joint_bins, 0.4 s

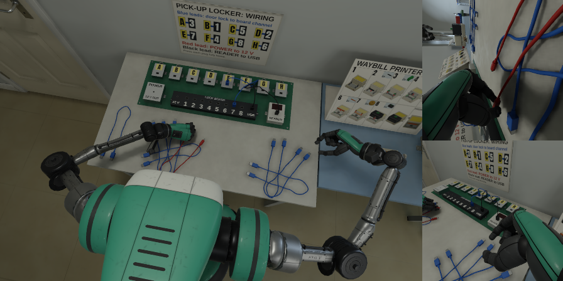R joints -2 73 35 88 121 -89 -11, 421 -435 221, -19 60 -78, 93 35 4, 11, tips 15 28 124, 15 66 125, 7 43 74, -10 40 66, -21 40 59. L joints 55 62 -68 121 74 -29 -71, 481 76 25, 68 -19 -71, 26 97 -1, 1, tips 14 -35 125, 16 -59 126, 6 -44 67, -10 -41 60, -21 -40 54. Torso joints 208. Base. Camera 98 -89 1061, 31 6 -95, 17 -98 0

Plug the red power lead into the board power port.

128 128 128 128 128 128 128 31 128 128 128 128 128 128 128 128 128 128 128 128 128 128 128 148 153 152 143 174 105 118 0 128 130 129 128 126 129 128 128 129 128 128 129 127 128 128 128 128 128 128
